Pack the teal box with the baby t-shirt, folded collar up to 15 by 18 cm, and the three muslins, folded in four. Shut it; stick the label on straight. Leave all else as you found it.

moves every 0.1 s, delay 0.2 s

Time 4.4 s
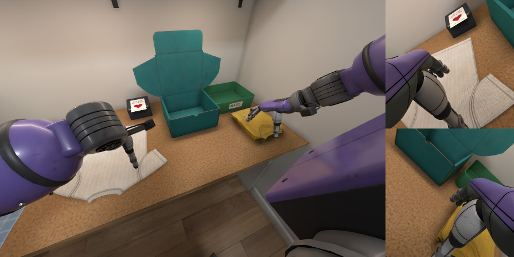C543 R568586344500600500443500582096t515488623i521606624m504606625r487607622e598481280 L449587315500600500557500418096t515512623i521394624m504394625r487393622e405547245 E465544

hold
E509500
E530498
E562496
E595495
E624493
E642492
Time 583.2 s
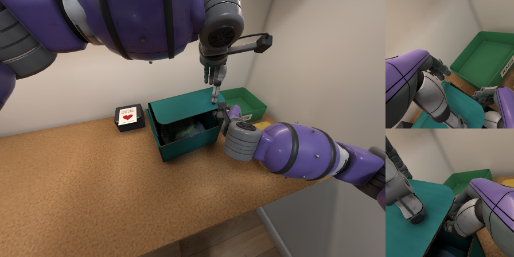C546 R522577347449550569580500560000t514542623i520555625m504555624r487551622e597561278 L517553346501600507489507401091t515508624i521401626m504402625r487400622e440506298 E500546

L495509507503496500500t499502499
L495509507503496500500t499500500e500500500
L495508507503495500500t500497501
L495506507503495500500t500496501
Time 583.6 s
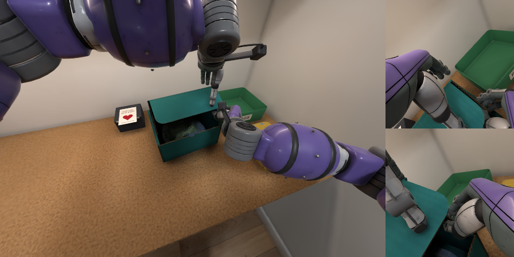C546 R522577347449550570580500560000t515542623i520555625m504555624r487551622e597561278 L516556349501599511496511401096t514513622i522399626m504398625r487398622e441507298 E500546

Lt501494502
Lt501493502
L499502501t501492502
Lt500492502
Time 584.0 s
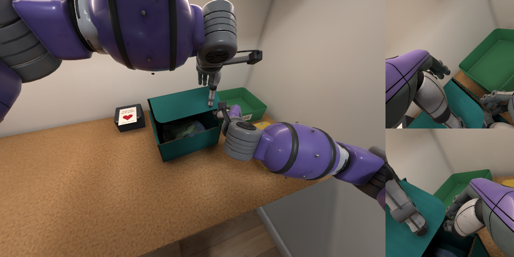C546 R522577347449550570580500559000t515542623i520556625m504555624r487551622e597561278 L514557350500599513501513401096t515512623i521399626m504398625r487398622e441507298 E500546

hold
hold
hold
hold
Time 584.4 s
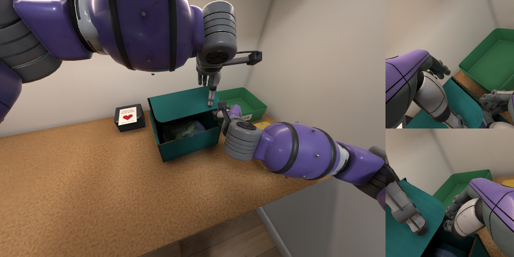C546 R522577347449550570580500559000t515542623i520556625m504555624r487551622e597560278 L514558350500599513501513401095t515509623i521399626m504398625r487398622e441507298 E500546

L497504504501497500500t501495502i499501500r501502500
L495507506501495500500i500502500m500502500
L495508506501495501500t501493502i500501500m500501500r500505500
L496507506501496501500t500489502i500503501m500502500
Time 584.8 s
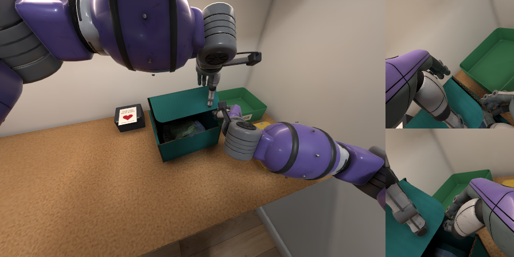C546 R522577347449550570580500559000t515542623i520556625m504555624r487551622e597560278 L513558351500599514503514401095t515509624i521400626m504398625r487399622e441508299 E500546

L496506506501495500500
L495505506500495500500
L495504506500495500500t501493501
L496504506501495500500
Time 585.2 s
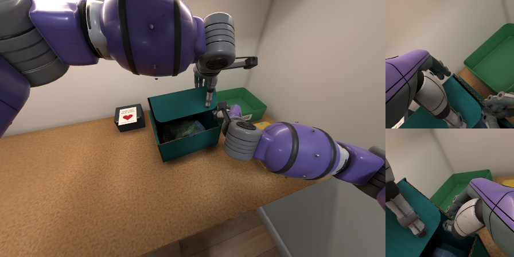C546 R522577347449550570580500559000t516542623i520556625m504555624r487551622e597560278 L512561353499599514510514401088t514504625i521402627m504400625r487403622e442509299 E500546

L496503506501496500500
L496502505501497500500t501494501r500501500
L497502505m500501500
Rt503519492i500485494 L498502504
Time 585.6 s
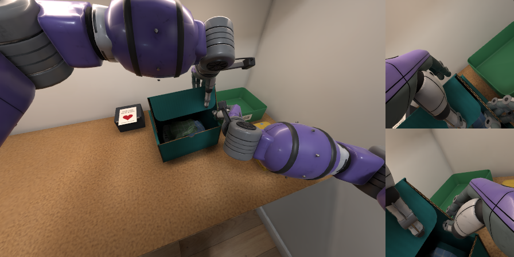C546 R522577347449550570580500560000t516542623i520556625m504555624r487551622e597560278 L510562355498599513515513402086t514503625i521403627m504401625r487403622e443510299 E500546

L498502503
hold
hold
Li500501500
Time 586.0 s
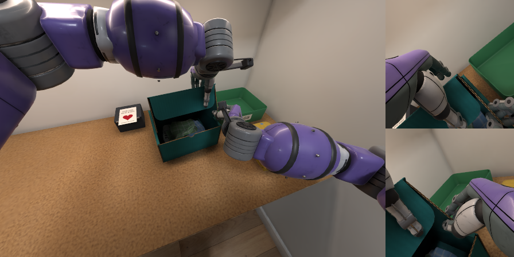C546 R522577347449550570580500560000t517542623i522556625m504555624r487551622e597560278 L510563356498599514516514402085t515503625i521403627m504401625r487404622e443511300 E500546

hold
hold
Lt500494501
hold
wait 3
